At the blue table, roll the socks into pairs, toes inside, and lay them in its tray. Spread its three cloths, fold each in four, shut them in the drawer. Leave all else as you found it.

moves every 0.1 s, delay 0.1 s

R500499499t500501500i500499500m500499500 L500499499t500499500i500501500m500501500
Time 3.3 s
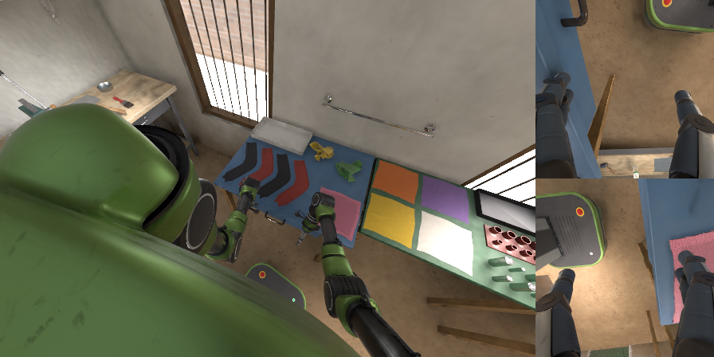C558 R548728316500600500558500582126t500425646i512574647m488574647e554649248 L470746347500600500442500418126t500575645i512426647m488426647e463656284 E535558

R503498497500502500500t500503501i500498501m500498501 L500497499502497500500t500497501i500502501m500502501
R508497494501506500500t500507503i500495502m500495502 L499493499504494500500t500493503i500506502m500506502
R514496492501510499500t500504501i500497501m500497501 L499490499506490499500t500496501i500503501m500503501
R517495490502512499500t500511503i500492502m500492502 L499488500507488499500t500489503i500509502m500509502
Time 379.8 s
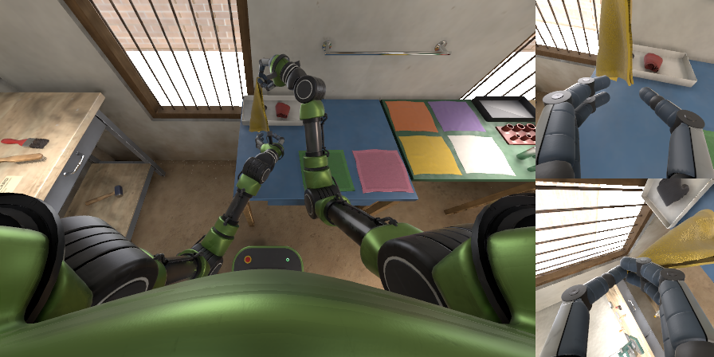C563 R493606412445557561537582457000t500494642i512503644m488508645e544639301 L499653381485538591599500516037t500528646i512474647m488474647e448655255 E500563

L500503513499497500500t500498500i500501500m500501500
L500503512498497500500t500499500
L499503512
L499503511499498499500
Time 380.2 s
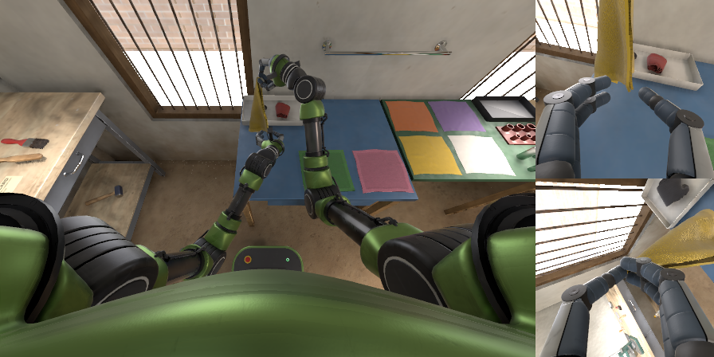C563 R493606412445557561537582457000t500494642i512503644m488508645e544639301 L498655386482539590598501519035t500526646i512475647m488475647e450654259 E500563

L500502510499498499500
L500501506
hold
hold
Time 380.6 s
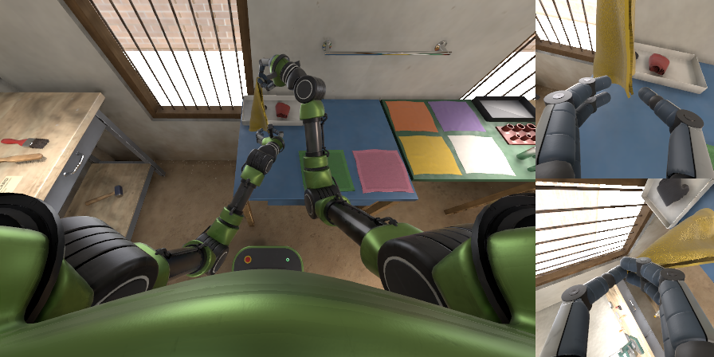C563 R493606412445557561537582457000t500494642i512503644m488508645e544639301 L498656390480541589598500522035t500526646i512475647m488475647e452654262 E500563

hold
hold
hold
hold
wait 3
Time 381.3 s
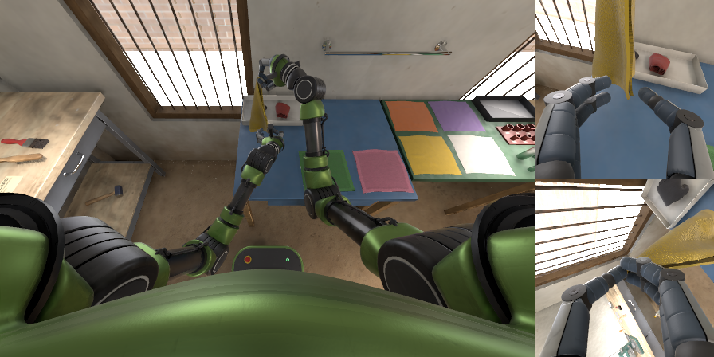C563 R493606412445557561537582457000t500494642i512503644m488508645e544639301 L498656390480541589598500522035t500526646i512475647m488475647e452654262 E500563

hold
hold
hold
L500500502
L499500504
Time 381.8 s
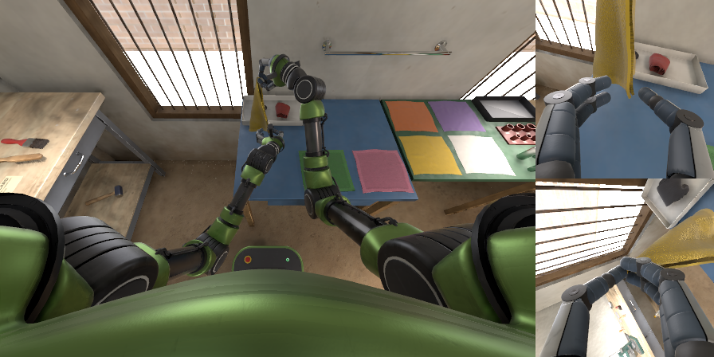C563 R493606412445557561537582457000t500494642i512503644m488508645e544639301 L498656390480541589598500522035t500526646i512475647m488475647e452654262 E500563

L498500506
L497500507
L496501506
L495501504
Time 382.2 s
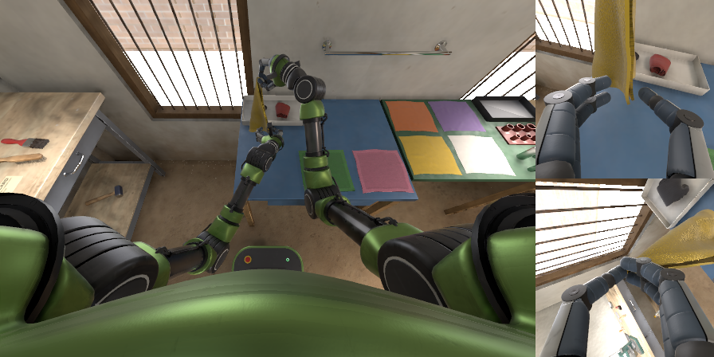C563 R493606412445557561537582457000t500494642i512503644m488508645e544639301 L498656392480541589598500522035t500526646i512475647m488475647e452654264 E500563

L493501501
L492500500
L491500499
L491500499
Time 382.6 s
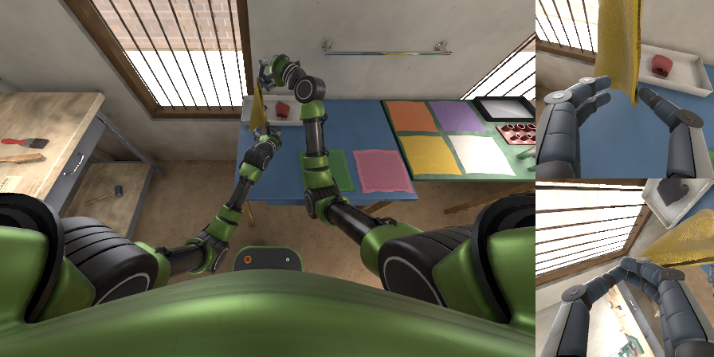C563 R493606412445557561537582457000t500494642i512503644m488508645e544639301 L495657393480541589598500522035t500526646i512475647m488475647e452654264 E500563

L491500499
L492499499
L493499499
L494499498
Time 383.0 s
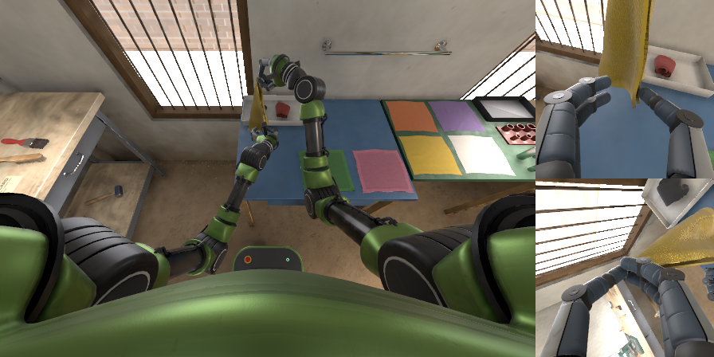C563 R493606412445557561537582457000t500494642i512503644m488508645e544639301 L492657393480541589598500522035t500526646i512475647m488475647e451654263 E500563

L496500498
hold
hold
hold
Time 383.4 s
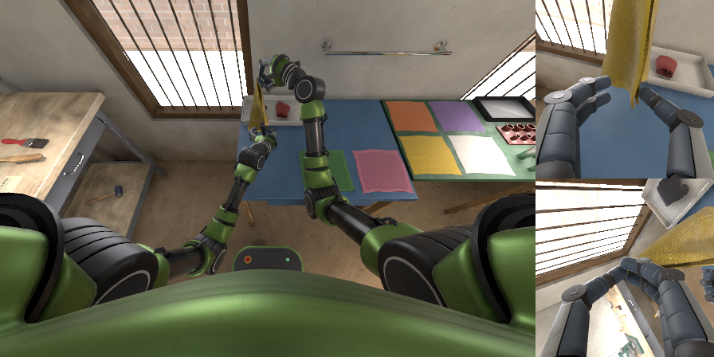C563 R493606412445557561537582457000t500494642i512503644m488508645e544639301 L491657393480541589598500522035t500526646i512475647m488475647e451654262 E500563

hold
hold
hold
hold
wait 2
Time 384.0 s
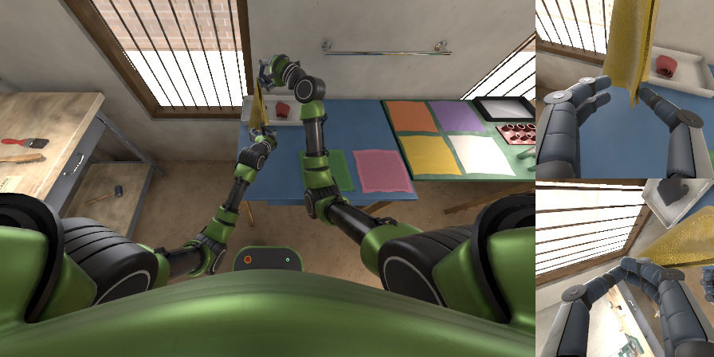C563 R493606412445557561537582457000t500494642i512503644m488508645e544639301 L491657393480541589598500522035t500526646i512475647m488475647e451654262 E500563

hold
hold
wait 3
L501499500t500498500i500501500m500501500
L502499500t500494498i500504499m500504499
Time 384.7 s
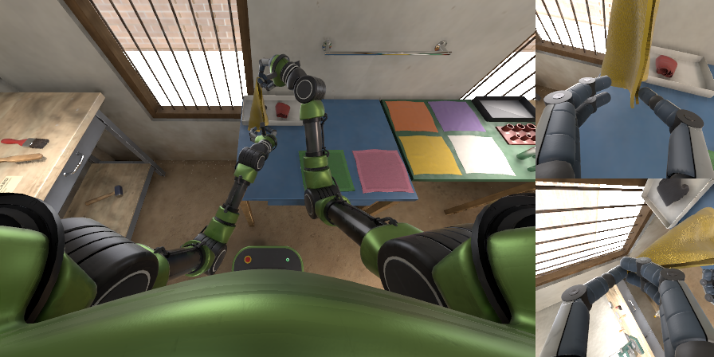C563 R493606412445557561537582457000t500494642i512503644m488508645e544639301 L491657393480541589598500522035t500526646i512475647m488475647e451654262 E500563

L504499500t500495500i500505500m500505500
L504499500t500495500
L504499500t500497501i500504501m500504501
L504499500t500496500i500504500m500504500
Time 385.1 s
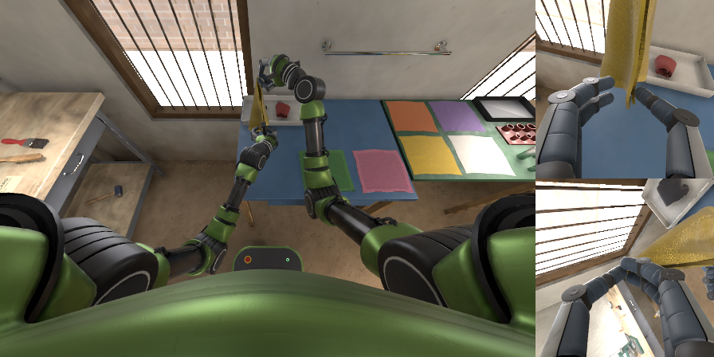C563 R493606412445557561537582457000t500494642i512503644m488508645e544639301 L492657393480541589598500522024t500521645i512479646m488479646e451654263 E500563

L504499500t500495500i500505500m500505500
L504499500t500495500i500506500m500506500
L504499501t500495500i500505500m500505500
L504499501t500495500i500505500m500505500
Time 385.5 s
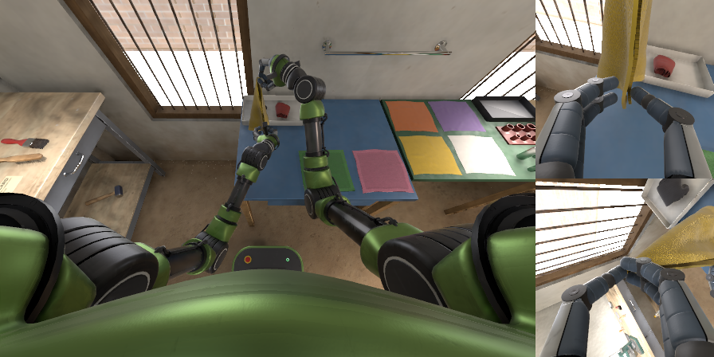C563 R493606412445557561537582457000t500494642i512503644m488508645e544639301 L494657393480541589598500522013t500515645i512485647m488485647e451654263 E500563

L504500500t500495500i500505500m500505500
L504500500t500495500i500505500m500505500
Lt500495500i500505500m500505500
Lt500495500i500506500m500506500
